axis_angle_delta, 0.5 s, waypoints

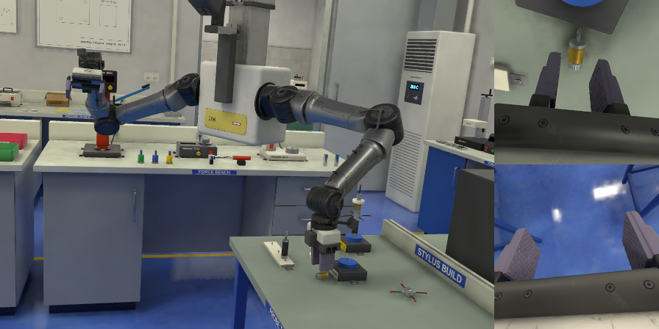R 504 -255 1203, 52 64 -57, 79 -61 4, 94. L 320 611 845, -7 4 -100, 48 88 0, 34. Base. Camera 1478 1315 1384, -74 -64 -21, -66 75 8

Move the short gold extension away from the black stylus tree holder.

right position: 0.0 0.0 0.0
left position: -0.1 0.0 -0.3; rotation: -0.01 -0.07 1.00 4.2
base: 0.0 0.0 0.0
